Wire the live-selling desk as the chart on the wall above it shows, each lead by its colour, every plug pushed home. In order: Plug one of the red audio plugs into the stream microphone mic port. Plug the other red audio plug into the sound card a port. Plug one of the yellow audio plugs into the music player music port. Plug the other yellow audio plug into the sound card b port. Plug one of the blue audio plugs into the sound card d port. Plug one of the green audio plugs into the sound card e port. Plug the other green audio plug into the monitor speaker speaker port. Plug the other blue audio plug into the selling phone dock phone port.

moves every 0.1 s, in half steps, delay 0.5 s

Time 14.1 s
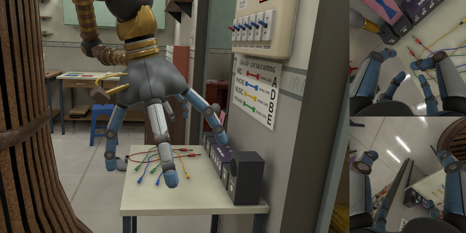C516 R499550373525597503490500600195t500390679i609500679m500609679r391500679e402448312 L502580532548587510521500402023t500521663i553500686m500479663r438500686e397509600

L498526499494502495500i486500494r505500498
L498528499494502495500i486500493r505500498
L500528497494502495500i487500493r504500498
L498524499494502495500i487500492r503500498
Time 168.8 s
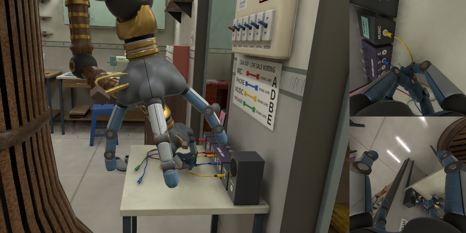C516 R499550373525597503490500600195t500390679i609500679m500609679r391500679e402448312 L521606473552584516472534410003t500498664i474500610m500476667r515500640e411526532

L529502494503478503500
L523504498500488503500
L517502502
L507502504499500502500
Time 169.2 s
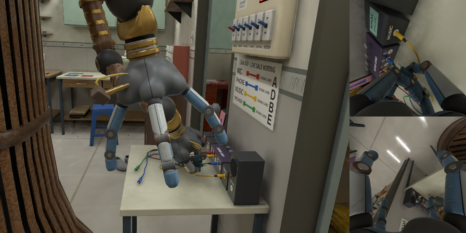C516 R499550373525597503490500600195t500390679i609500679m500609679r391500679e402448312 L527607472547581535497541409002t500498664i474500610m500476667r515500640e437521530

hold
hold
L499498502
hold
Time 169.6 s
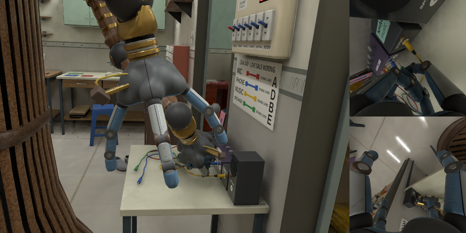C516 R499550373525597503490500600195t500390679i609500679m500609679r391500679e402448312 L534607471539580545512544411002t500497664i474500610m500475667r515500640e451513520

L506500500500498500500
L513500498
L515498498
L514498502499500502500
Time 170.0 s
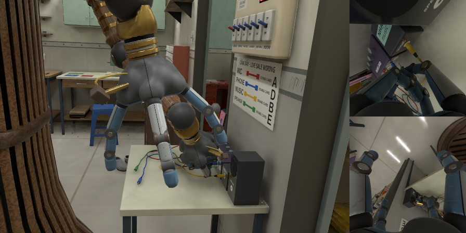C516 R498550373525597503490500600195t500390679i609500679m500609679r391500679e402448312 L535608471539580545511544411002t500497664i474500610m500476667r515500640e452513519

L512498505
L510498504
hold
L506500502
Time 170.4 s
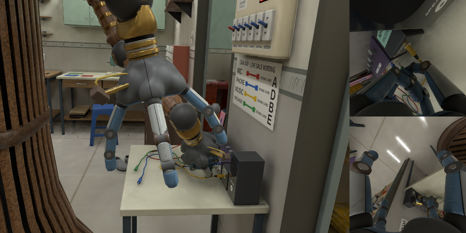C516 R498550373525597503490500600195t500390679i609500679m500609679r391500679e402448312 L536608470538580545512544411002t500498664i474500610m500476667r515500640e453512518

hold
hold
L493500502
L483500501
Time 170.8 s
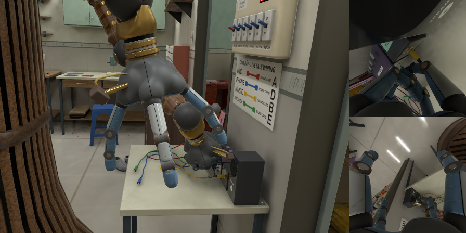C516 R498550373525597503490500600195t500390679i609500679m500609679r391500679e402448312 L539608470538581544511544411002t500497664i474500610m500475667r515500640e455511517

L476500500
L476498500
hold
L494498500
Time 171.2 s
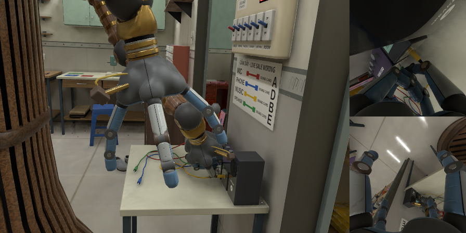C516 R499550373525597503490500600195t500390679i609500679m500609679r391500679e402448312 L539608470538581544511544411002t500496663i474500610m500475667r515500640e455511517

Le512492495
hold
hold
L502498504501502496500
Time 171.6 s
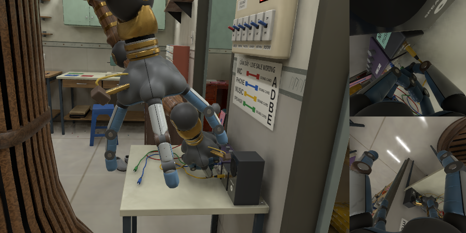C516 R499550373525597503490500600195t500390679i609500679m500609679r391500679e402448312 L536608470538581545512544411002t500497664i474500610m500475667r515500640e453513518

L503498505501506490500
L503500505501508490500
L506500505501508490500
L510498504
